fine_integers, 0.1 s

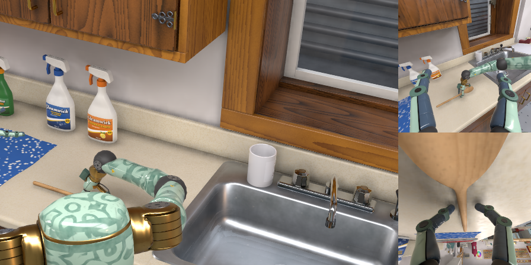R 550 -100 10, 34 34 -88, -72 70 0, 26, tips 0 -19 96, 0 19 96. L 370 99 390, 34 -93 -10, -92 -31 -24, 83, tips 0 50 96, 0 -49 97. Camera -1083 229 1163, 80 -34 -48, -36 -93 6
55011,-9967,983,-10368,24556,2645,2614,0,-1850,9599,0,1854,9612,36978,9950,39019,14552,-13008,15609,8320,0,4966,9636,0,-4936,9670

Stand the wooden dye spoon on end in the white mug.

55047,-9887,632,-10379,24597,2662,2209,0,-1434,9692,0,1460,9708,37063,9940,38991,14552,-13011,15607,8320,0,4966,9636,0,-4936,9670
